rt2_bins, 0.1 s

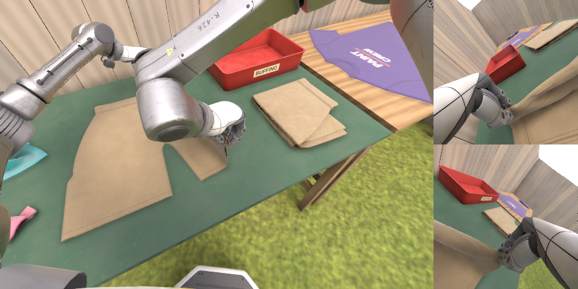R 472 14 144, 14 -13 -98, 71 -68 19, 0, tips 16 38 134, 25 53 135, 7 54 136, -11 51 132. L 784 313 84, 12 -14 -98, -64 74 -19, 2, tips 16 -35 135, 25 -53 135, 5 -55 136, -11 -52 132. Base. Head 6 52. Camera 135 3 540, 61 6 -79, 10 -100 0

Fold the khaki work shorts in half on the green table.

0 128 129 128 128 128 128 255 128 128 128 128 128 128 128 128 128 128 128 128 128 129 128 127 128 128 255 128 128 128 128 128 128 128 128 128 128 128 128 117 145 128 128 128
